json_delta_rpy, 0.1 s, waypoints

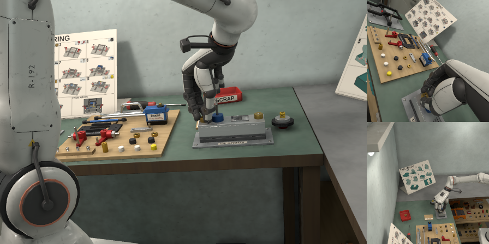R 527 -146 74, 1 1 -100, 70 72 2, 9, tips 21 49 176, 34 79 178, 8 81 178, -14 57 90, -30 56 81. Base. Camera -377 -433 400, 88 33 -34, 31 -94 -11

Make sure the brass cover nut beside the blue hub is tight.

{"arm": {"position": {"x": 0.2, "y": -0.4, "z": -1.7}, "rotation": {"roll": 0.0, "pitch": 0.0, "yaw": -7.5}, "grip": 0.00, "thumb": {"thumb_x": 2.0, "thumb_y": 24.8, "thumb_z": -8.6}, "index": {"index_x": -2.4, "index_y": -10.8, "index_z": -4.4}, "middle": {"middle_x": -0.4, "middle_y": -11.9, "middle_z": -5.5}, "ring": {"ring_x": 0.0, "ring_y": 0.0, "ring_z": -4.0}, "little": {"little_x": 1.0, "little_y": 1.0, "little_z": -4.0}}, "base": {"forward": -0.3, "left": 0.2, "turn_left": 0.0}}
